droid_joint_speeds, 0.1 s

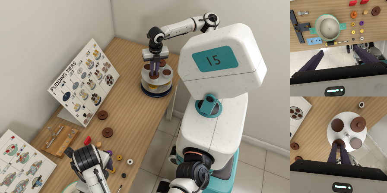R joints 125 62 -110 115 -71 93 -73, 390 -285 178, 0 0 -100, -83 -56 0, 14. L joints 130 75 -98 111 112 -115 40, 346 379 262, 0 0 -100, 0 -100 0, 128. Torso joints 301. Base. Camera 110 541 1123, 22 -55 -80, -92 -38 1

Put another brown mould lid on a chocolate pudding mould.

[-0.07, 0.01, -0.03, 0.01, -0.07, -0.07, -0.01, 1.00, 0.00, 0.00, 0.00, 0.00, 0.00, 0.00, 0.00, 0.00, 0.000, 0.000, 0.000, 0.00]
